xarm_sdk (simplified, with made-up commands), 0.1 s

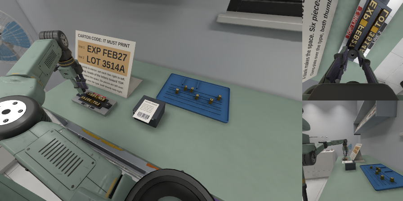R 560 551 893, 0 -1 -100, -94 -35 1, 27. Base. Head 21 46. Camera 231 28 1318, 64 24 -73, 35 -94 0
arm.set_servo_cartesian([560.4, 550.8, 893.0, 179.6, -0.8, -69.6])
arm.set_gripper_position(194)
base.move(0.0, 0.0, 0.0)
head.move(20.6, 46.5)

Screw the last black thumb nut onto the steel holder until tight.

arm.set_servo_cartesian([556.7, 575.0, 882.0, 179.9, -0.1, -69.6])
arm.set_gripper_position(133)
base.move(0.0, 0.1, 0.0)
